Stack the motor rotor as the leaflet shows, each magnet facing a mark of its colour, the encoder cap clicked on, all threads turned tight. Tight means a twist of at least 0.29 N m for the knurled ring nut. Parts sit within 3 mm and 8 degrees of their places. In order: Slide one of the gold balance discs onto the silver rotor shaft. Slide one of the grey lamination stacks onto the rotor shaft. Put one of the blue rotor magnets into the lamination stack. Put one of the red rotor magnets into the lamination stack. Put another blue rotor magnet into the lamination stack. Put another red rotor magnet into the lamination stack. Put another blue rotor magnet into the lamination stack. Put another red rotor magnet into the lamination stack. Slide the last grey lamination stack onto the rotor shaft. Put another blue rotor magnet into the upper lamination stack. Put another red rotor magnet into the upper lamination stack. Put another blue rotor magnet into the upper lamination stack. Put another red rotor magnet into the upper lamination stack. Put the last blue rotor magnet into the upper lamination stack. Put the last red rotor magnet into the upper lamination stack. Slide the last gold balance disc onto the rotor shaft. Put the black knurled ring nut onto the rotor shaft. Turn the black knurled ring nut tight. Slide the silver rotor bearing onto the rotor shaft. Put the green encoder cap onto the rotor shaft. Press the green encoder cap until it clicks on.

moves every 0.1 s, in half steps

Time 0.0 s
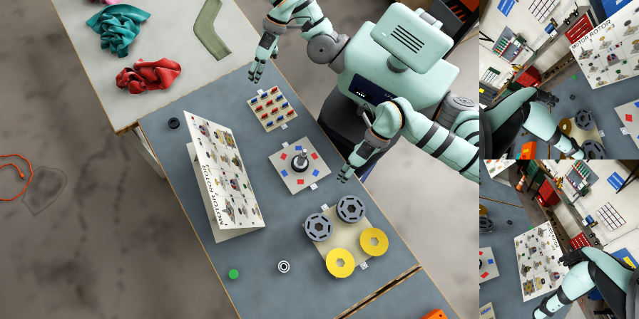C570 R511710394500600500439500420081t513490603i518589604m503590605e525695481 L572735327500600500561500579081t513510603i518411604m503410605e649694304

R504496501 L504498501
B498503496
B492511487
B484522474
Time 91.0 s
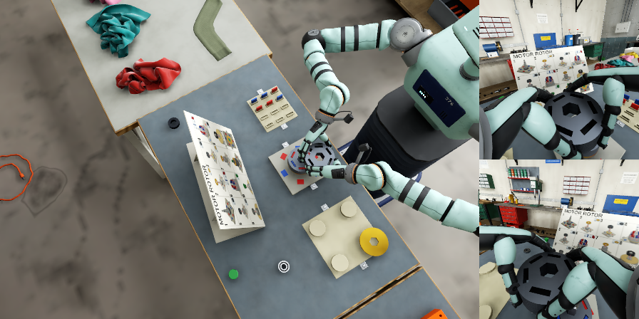C570 R555770351524576440407500463081t507490603i515593601m502591605e561758457 L557770343481577561595500530081t509510603i516407602m502411605e649719285

R457494548 L454492562
R472500532t508524503m501484501 L469498545
R487498515 L486498529502500501500
L498494516
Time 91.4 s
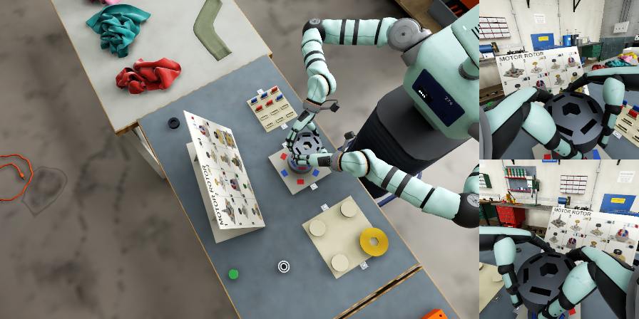C570 R546771359524576440407501463081t507491603i515594601m502592605e562757466 L549771352481577561596500529081t510510603i515407602m501411605e641721291

Rt509523502
hold
R507494496 L503492511
R505502495498504499500 L503500511499502498500
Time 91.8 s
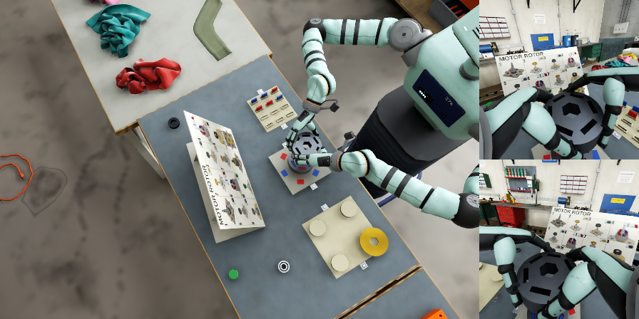C570 R547771359524576440407500463081t508491603i515594601m502592605e563757467 L549771352481577561596500529081t509510603i515407602m501411605e640721291

R506514493496506499500t510523502i501478505m500483501 L502512509495504496500e488498513
R508530494494506498500 L502526509495504496500e483504516
R508544494 L504542509e485524508
R506546493 L504546509
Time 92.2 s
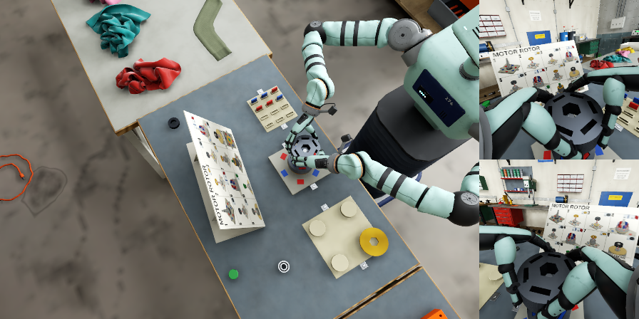C570 R547779359524574437406501466081t508491603i515594601m501592605e564763468 L549779352485579560596499527081t509510603i515407602m501411605e639724292

R506540493 L504538509t511477502m501514501
R506528493 L506528510
R508518494t511523502 L506518510
R508512494 L505512512
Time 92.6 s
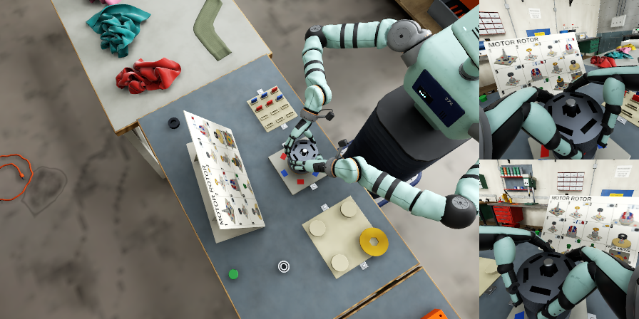C570 R547787359524574437406501466081t508491603i515594601m501591605e566768468 L549787351485579559596499527081t510509603i515407602m501411605e638730292

R508512494 L503510511
R506518493 L503516511
R506528493 L503528511
R506530493 L503530511t509479502i502523505m501515501
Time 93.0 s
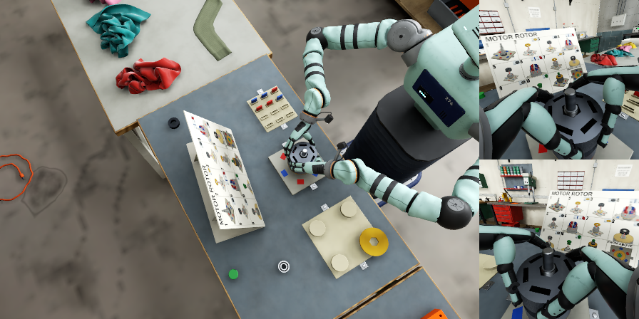C570 R547793359524574437406501466081t509491603i515594601m501591605e568771469 L549793351485579559596499527081t510509603i515407602m501411605e637735292

R506522493 L503522511
R508510494 L503508511
L503498511i502524505
Li501525505
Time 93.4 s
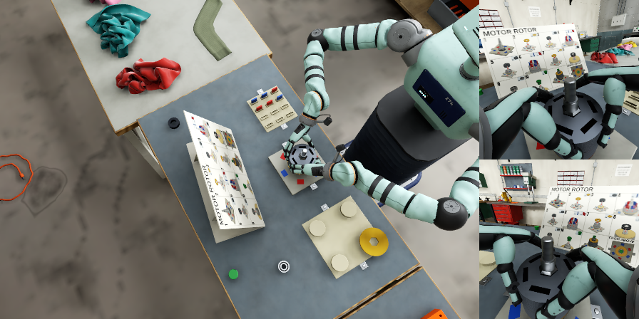C570 R547797359523574437406500466081t510491603i516594601m501591605e569774469 L549797351484579559596499527081t510509603i516407602m501411605e637738292

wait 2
R504496493t505510502i500489503m501492501 L502494509t504490502i501512504m500508501
R504494495t499500500i500500501m500500501 Lt499500500i500500501m500500501
R503492497t500499500i500501500m500501500 L502492507t500501500i500499500m500499500
R504490499t501498500i500501499m500501499 L503490503t501501500i500501500m500499499
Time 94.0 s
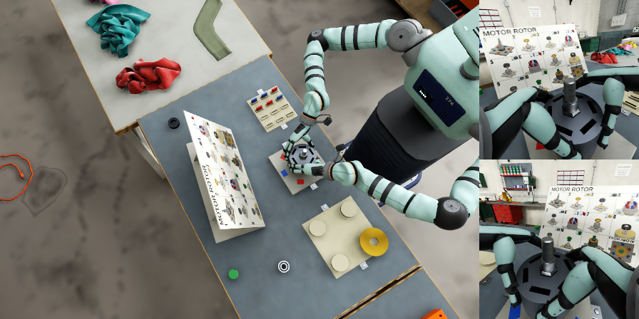C570 R547797359524574437406501466081t508488602i515597600m501593605e569774468 L549796352484579560596499527081t508511602i515402600m501409605e637738292

R504490501t502499500i500500499m500502498 L506490502t502501500i501502500m500498498
R503490503t502500500i500502498m500503498 L508488502t502501500i501499499m500497498
R500484508t503494497i501509494m501508495 L507482496t503508497i502493494m501492495
R498478516t501490495i502508495m502506496 L510478488t501510494i503490491m502492495
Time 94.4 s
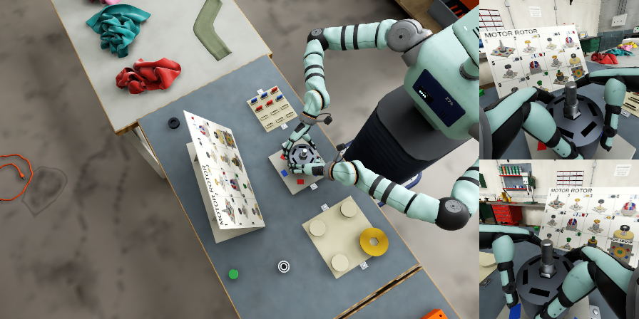C570 R546795360523574437406501466081t510486601i515599598m501597602e568773469 L549794351484579560596499527081t510515601i516401600m501405603e637736292

R497474520t500493496i502504497 L509472482t500507496i502490492m502495497e507470496
R494472521t502497498i502499500m501500499 L507470481t501502498i501499498
R495474517i501497502 L507474483t502500500i500504503
R497482512t502500500i501497503 L505482489i500506505
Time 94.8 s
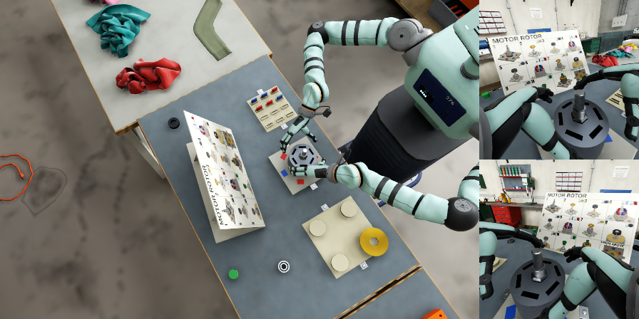C570 R545790364523574437406501466081t512479598i518602595m503600599e568768473 L550789347484579560596499527081t512521598i517396594m503400600e640730290

R498490506i500497503 L504488495t501500500i500505504
R501494502 L505494497
hold
hold
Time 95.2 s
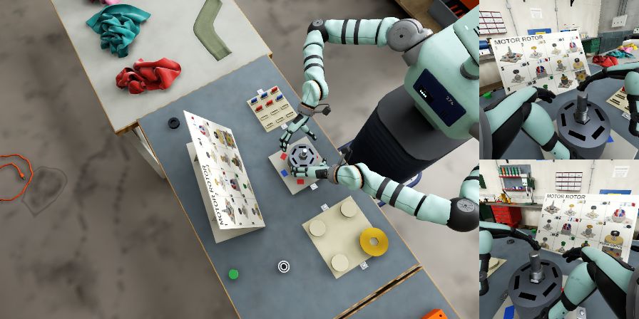C570 R545789365523574437406501466081t512479598i518599598m503599599e568767474 L551788346484579560596499527081t513521598i517400598m503400600e640729290

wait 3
R505498497 L504496499
hold
hold
R502496501
hold
Ri500499500m501499501
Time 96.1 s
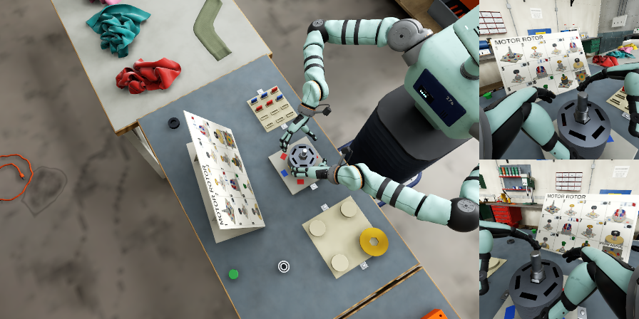C570 R545789365523574437406501466081t512479598i518599598m503599599e568767474 L551788346484579560596499527081t513521598i517400598m503400600e640729290

Rt500503502i498497502m500487501
Rt501506504i497494504m500457495
Rt501509505i496492505m501443474
Rt501508504i497492504m502456464
